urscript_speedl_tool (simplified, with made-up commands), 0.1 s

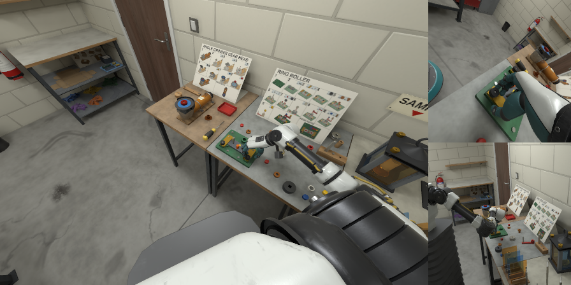R 188 647 423, 0 100 1, -95 0 32, 35, tips 15 24 125, 25 79 126, 6 69 125, -10 41 66, -21 39 59. Base. Head -22 52. Camera 701, 0 79 61, 100 0 0

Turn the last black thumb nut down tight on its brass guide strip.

speedl(in_tool([0.118, 0.030, -0.003, 0.00, 0.00, 0.00]), a=5)
rq_move(182)
set_thumb([0.000, 0.000, 0.000])
set_index([-0.002, -0.027, 0.000])
set_middle([0.005, 0.048, 0.016])
set_ring([0.000, 0.000, 0.000])
set_little([0.000, 0.000, 0.000])
set_base([0.000, 0.000, 0.00])
set_head([0.00, 0.00])
